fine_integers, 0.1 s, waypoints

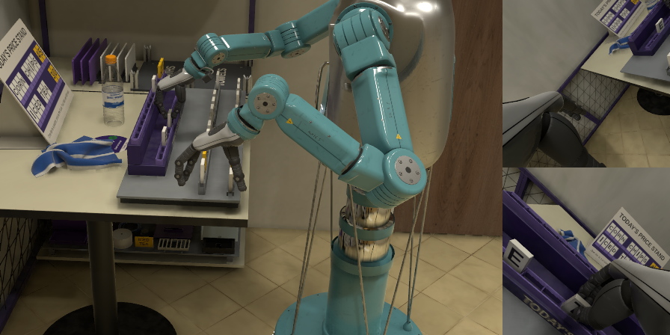R 582 -87 863, 6 1 -100, 98 17 6, 6, tips 15 35 124, 24 56 126, 7 56 126. L 304 464 974, 0 0 -100, -100 0 0, 96, tips 15 12 123, 21 -106 124, 4 -106 125. Base. Camera 1 1589 1599, 18 -87 -45, -97 -22 4
58155,-8710,86343,19912,23740,695,592,1462,3520,12444,2397,5582,12565,662,5642,12565,30425,46442,97393,22216,-22213,1,9600,1515,1194,12311,2122,-10562,12426,406,-10615,12531,0,0,0

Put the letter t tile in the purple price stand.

58152,-8703,86330,19912,23742,693,657,1456,3430,12432,2388,5672,12548,657,5724,12558,30453,46441,97412,22216,-22213,-1,9600,1514,1192,12312,2123,-10561,12426,406,-10614,12531,43,19,-3
